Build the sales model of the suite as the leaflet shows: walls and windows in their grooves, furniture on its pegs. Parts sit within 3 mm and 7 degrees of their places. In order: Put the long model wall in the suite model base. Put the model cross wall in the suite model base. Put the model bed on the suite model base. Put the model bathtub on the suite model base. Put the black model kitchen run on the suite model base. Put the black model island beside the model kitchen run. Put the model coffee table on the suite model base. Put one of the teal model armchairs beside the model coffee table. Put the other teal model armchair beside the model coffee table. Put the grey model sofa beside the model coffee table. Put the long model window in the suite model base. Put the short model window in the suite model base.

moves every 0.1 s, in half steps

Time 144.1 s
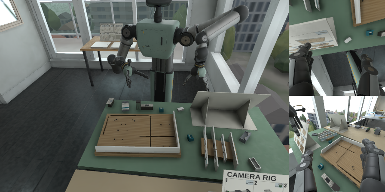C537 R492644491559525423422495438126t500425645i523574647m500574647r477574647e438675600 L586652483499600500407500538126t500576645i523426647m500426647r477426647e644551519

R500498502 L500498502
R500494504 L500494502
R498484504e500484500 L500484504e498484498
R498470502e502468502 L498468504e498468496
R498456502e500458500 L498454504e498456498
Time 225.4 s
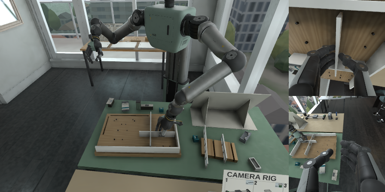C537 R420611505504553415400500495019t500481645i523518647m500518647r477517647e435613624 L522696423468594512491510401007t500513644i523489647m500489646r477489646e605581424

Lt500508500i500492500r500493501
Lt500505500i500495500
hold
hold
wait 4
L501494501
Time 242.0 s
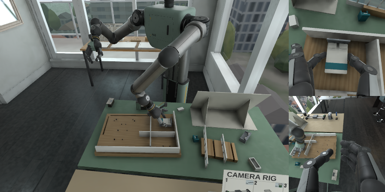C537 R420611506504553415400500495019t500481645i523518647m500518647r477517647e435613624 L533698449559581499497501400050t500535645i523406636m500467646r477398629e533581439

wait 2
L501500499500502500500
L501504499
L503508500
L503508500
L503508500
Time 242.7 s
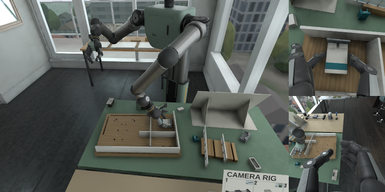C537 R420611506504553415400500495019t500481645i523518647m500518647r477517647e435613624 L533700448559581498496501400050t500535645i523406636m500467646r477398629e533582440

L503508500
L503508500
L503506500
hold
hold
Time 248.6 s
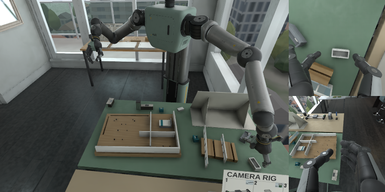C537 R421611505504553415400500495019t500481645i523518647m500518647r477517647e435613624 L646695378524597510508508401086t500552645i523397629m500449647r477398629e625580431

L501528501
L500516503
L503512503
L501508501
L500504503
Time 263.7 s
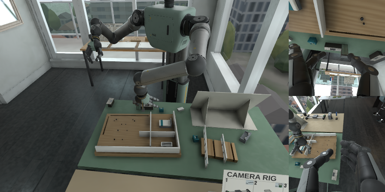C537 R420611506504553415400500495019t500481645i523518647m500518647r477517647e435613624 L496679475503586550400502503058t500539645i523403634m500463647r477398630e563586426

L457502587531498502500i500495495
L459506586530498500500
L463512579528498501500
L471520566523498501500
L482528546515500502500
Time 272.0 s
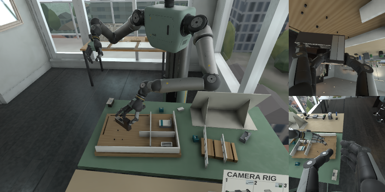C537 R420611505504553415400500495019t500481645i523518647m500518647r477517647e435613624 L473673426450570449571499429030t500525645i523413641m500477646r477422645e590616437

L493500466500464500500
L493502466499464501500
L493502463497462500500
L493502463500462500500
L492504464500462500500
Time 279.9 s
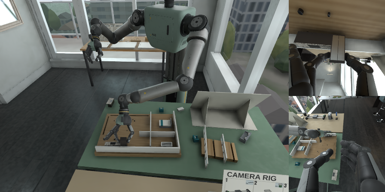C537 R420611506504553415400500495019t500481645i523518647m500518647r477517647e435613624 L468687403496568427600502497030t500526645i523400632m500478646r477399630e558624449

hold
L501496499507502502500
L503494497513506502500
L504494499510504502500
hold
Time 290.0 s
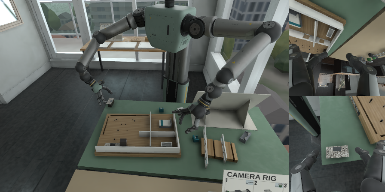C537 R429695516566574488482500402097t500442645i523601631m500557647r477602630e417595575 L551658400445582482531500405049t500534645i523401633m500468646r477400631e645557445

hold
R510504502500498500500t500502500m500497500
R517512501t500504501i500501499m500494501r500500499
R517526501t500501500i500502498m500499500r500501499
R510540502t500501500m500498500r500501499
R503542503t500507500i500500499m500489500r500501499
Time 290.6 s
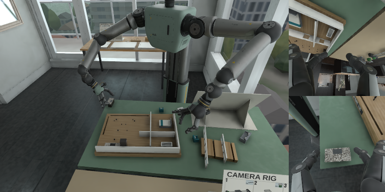C537 R432701516566574489483500401092t500444645i523601631m500554647r477600631e419599572 L551658400445582482531500405049t500534645i523401633m500468646r477400631e645557445

R500538503t500499500i500502498m500500499r500502498
R500526503500500503500t500499500i500504497r500503497
R500516503i500503498
R500506503t500499500i500503497m500503500
R503502503
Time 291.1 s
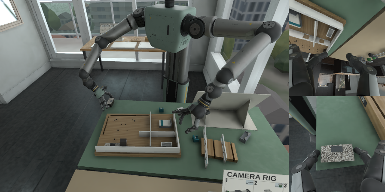C537 R432708516566574489483500401091t500444645i523602630m500553646r477600632e421602568 L551658400445582482531500405049t500534645i523401633m500468646r477400631e645557445

Ri500502498
hold
R500498503t500503500i500503498m500498500r500503497
Rt500507500m500494500
Rt500510500m500491500
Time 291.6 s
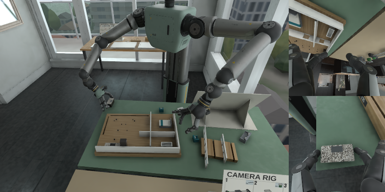C537 R432708516566575489483500401088t500447645i523602630m500552646r477599632e421603568 L551658400445582483531500405049t500534645i523401633m500468646r477400631e645557445

Rt500510500m500489500
Rt500508500m500489500
Rm500495500
Rt500496500m500496500
Rt500502500i500496503m500487499r500501499
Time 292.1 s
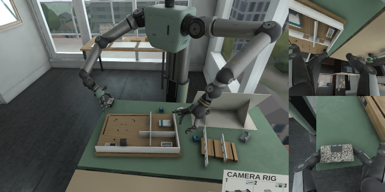C537 R432708516566575489483500401072t500454645i523602629m500543647r477599632e421602568 L551658400445582483531500405049t500534645i523401633m500468646r477400631e645557445

Rt500510500i500494505m500477497r500498502
Rt500515499i500494505m500476496r500495504
Rt500519498i500494505m500474495r500494504
Rt500519498i500494505r500494504
Ri500493505r500494504
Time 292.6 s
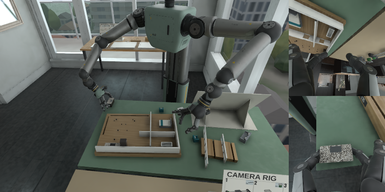C537 R432708516566575489483500401068t500454645i523595635m500540647r477593637e421602568 L551658400445582483531500405049t500534645i523401633m500468646r477400631e645557445

Rt500517498i500493504r500493504
Ri500493504m500473494r500493504
Ri500493504r500494503
Ri500493504r500494503
Ri500493504r500495503
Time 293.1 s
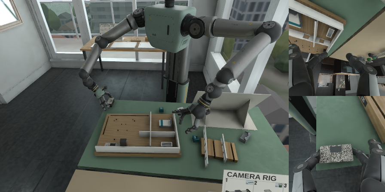C537 R432708516566575489483500401068t500454645i523584642m500540647r477583643e421602568 L551658400445582483531500405049t500534645i523401633m500468646r477400631e645557445

R503500503r500495502
hold
hold
hold
Rt500516499i500508495r500510495
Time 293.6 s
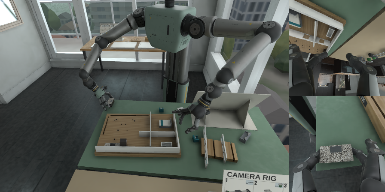C537 R432708516566575489483500401068t500454645i523579645m500540647r477578645e421603569 L551658400445582483531500405049t500534645i523401633m500468646r477400631e645557445

Ri500509495
Ri500509495r500509495
Ri500509494m500474495r500509494
Ri500509494m500475495r500509494
R501498501t500518498i500509494r500509494
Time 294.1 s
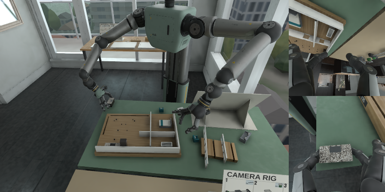C537 R432708516566575489483500401068t500453645i523594636m500539646r477594636e421603569 L551658400445582483531500405049t500534645i523401633m500468646r477400631e645557445

Ri500509493r500509493
Rt500517498i500506495r500508493
hold
hold
R501482501
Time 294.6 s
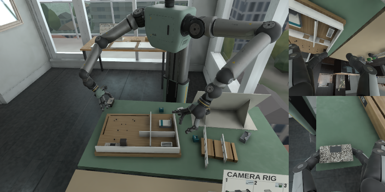C537 R432708516566575489483500401068t500454645i523599633m500540647r477602629e421603569 L551658400445582483531500405049t500534645i523401633m500468646r477400631e645557445

R501462501
R505442493500504500500
R510430478499510499500
R515432454499522499500
R522444435501530499500e493490525
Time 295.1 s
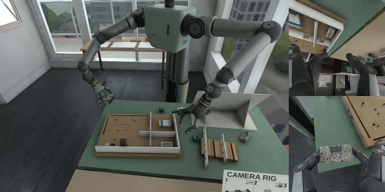C537 R435692508564575481471500404068t500454645i523599633m500540647r477603628e417597578 L551658401445582483531500405049t500534645i523401633m500468646r477400631e645557445

R525454423501534499500
R524464419499536499500
R525472421499536499500
R527478422499536499500
R528480421497536500500
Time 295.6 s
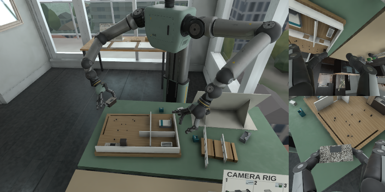C537 R441685487556574463444501417068t500454645i523599633m500540647r477603628e418600581 L551658400445582483531500405049t500534645i523401633m500468646r477400631e645557445

R527484422499536501500
R524488422500536500500
R525490421499536499500e514522474
R527490419497536500500e516522470
R528494421499536501500e520526463
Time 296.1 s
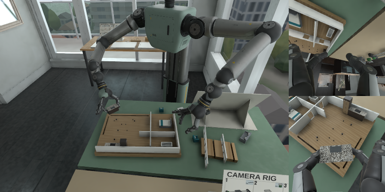C537 R448682462538574445418501443068t500454645i523599633m500540647r477603628e422606575 L551658400445582483531500405049t500534645i523401633m500468646r477400631e645557445

R528496424500536500500e525526456
R527496422500536500500e528526450
R527500419499536501500e533528444
R528504421499536501500e537528440
R528504421499536501500e544524436
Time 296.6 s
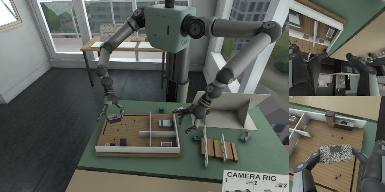C537 R455682439518575436403501474068t500454645i523599632m500540647r477603628e430614561 L551659400445582483531500405049t500534645i523401633m500468646r477400631e645557445

R524508422499536501500
R524514425499536501500e564534434
R525520432500532500500e575542440
R518528451501524501500e569536454
R511534471500516503500
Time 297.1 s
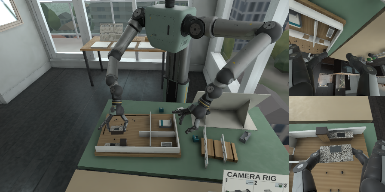C537 R461687421500575434400501501068t500454645i523599632m500540647r477603628e446622545 L551659400445582483531500405049t500534645i523401633m500468646r477400631e645557445

R503532489
R500526500
R498520504
R501514504
R501508504
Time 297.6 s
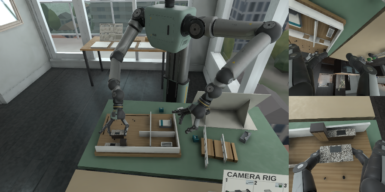C537 R461694419498575433400500503068t500454645i523599632m500540647r477603628e451624543 L551658400445582482531500405049t500534645i523401633m500468646r477400631e645557445

R500504503
R500502503
hold
hold
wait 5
R498496504
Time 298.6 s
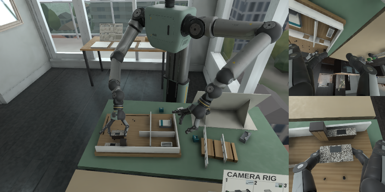C537 R461695419498575433400500503068t500454645i523599632m500540647r477603628e451625543 L551659400445582483531500405049t500534645i523401633m500468646r477400631e645557445

hold
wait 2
R500500503
R497504503503500500500
R497506503
R499506501503502500500
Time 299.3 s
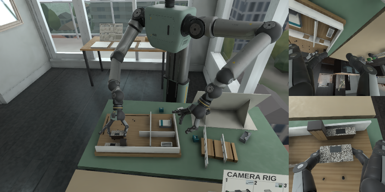C537 R461696419498576435400500503068t500454645i523599632m500540647r477603628e452624542 L551658400445582483531500405049t500534645i523401633m500468646r477400631e645557445

R500508503
R500508503500500500500
R501510504
R501508504
R500508503
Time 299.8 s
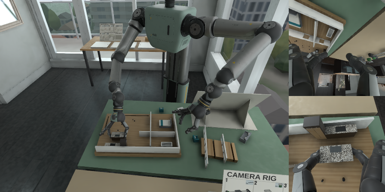C537 R461699419497576435400500504068t500454645i523599632m500540647r477603628e453625542 L551658400445582483531500405049t500534645i523401633m500468646r477400631e645557445

R500508503
R500508503
R498504504
R498502504
hold
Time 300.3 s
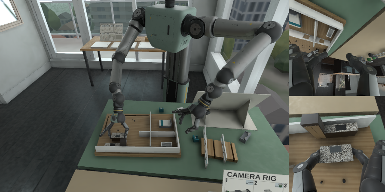C537 R461701419497576435400500504068t500454645i523600632m500540647r477603628e454625541 L551658400445582483531500405049t500534645i523401633m500468646r477400631e645557445

hold
Rt500511499m500483497
Rt500503500i500501500m500496500
Rt500499500m500501500
hold
Rt500499500i500499501
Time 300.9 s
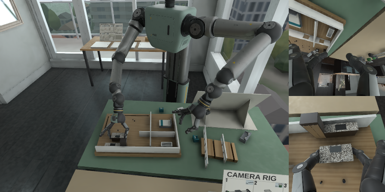C537 R461701419497576435400500504072t500452645i523600632m500542647r477603628e454625541 L551659400445582483531500405049t500534645i523401633m500468646r477400631e645557445

Rt500499500i500501500m500501500
Rt500497500m500503500
Rt500493500i500501499m500510500
Rt500489500i500502498m500512500r500500501
Rt500491500m500510500
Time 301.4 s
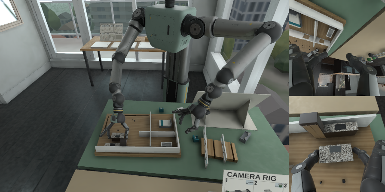C537 R460701419497576435400500504090t500444645i523599632m500552647r477604628e454625541 L551658400445582483531500405049t500534645i523401633m500468646r477400631e645557445

Rt500496500i500504496
hold
Rt500501500
Ri500503498
hold
Ri500504496
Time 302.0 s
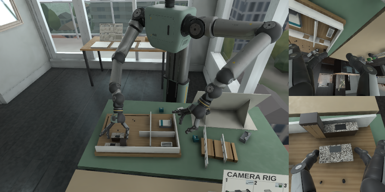C537 R460701419497576435400500504094t500443645i523601631m500555647r477603629e454625541 L551658400445582483531500405049t500534645i523401633m500468646r477400631e645557445

Ri500502498
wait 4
R500496503
R500494503
R500486503
R500478503
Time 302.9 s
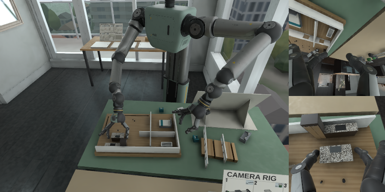C537 R460700419497576435400500504094t500443645i523603629m500555647r477603629e454625541 L551658400445582483531500405049t500534645i523401633m500468646r477400631e645557445

R500474503
R501476504e490490498
hold
R500494503
hold
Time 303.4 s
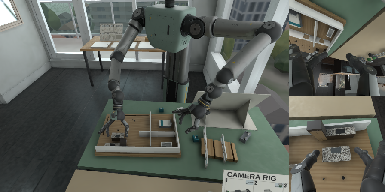C537 R460696419497576435400500504094t500443645i523603629m500555647r477603629e451624542 L551658400445582483531500405049t500534645i523401633m500468646r477400631e645557445

hold
R503482506t500503500m500498500
R509464510t500506500m500495500
R530458524500496500500t500509500m500491500
R553462538503494500500m500496500
